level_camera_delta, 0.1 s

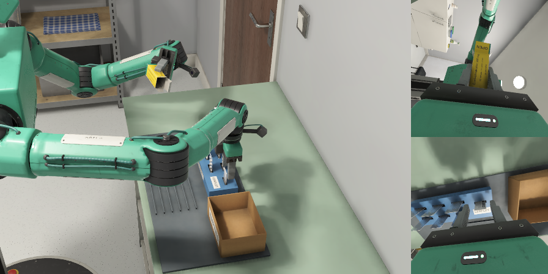R 88 1121 1287, 0 100 2, 21 2 -98, 50. L -130 904 1457, -20 -18 -96, 20 -97 14, 36. Base. Camera 1214, 1 61 79, 100 -2 0

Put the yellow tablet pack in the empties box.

R498474498500500500500 L502501498507502490495 B500500500
